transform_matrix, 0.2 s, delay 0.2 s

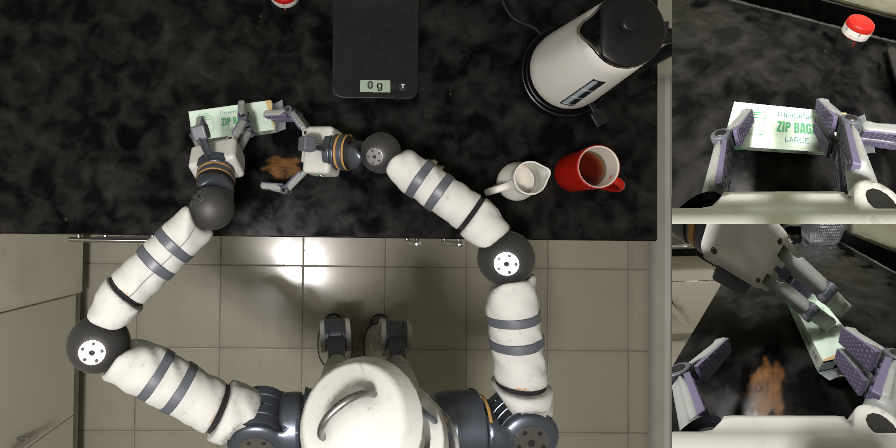R 536 229 50, 7 90 -42, 100 -8 0, 120. L 595 313 52, 76 8 -64, 21 -97 12, 75. Camera 385 110 959, 2 -2 -100, 1 -100 2
right matrix: 0.039 0.997 0.072 0.536 0.421 -0.081 0.904 0.229 0.906 -0.005 -0.423 0.050; gripper: 0.120
left matrix: 0.611 0.206 0.764 0.595 0.225 -0.971 0.082 0.313 0.759 0.122 -0.640 0.052; gripper: 0.075

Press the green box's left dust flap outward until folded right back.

right matrix: 0.040 0.997 0.071 0.545 0.422 -0.082 0.903 0.216 0.906 -0.006 -0.424 0.031
left matrix: 0.617 0.207 0.759 0.595 0.227 -0.971 0.081 0.313 0.753 0.123 -0.646 0.047
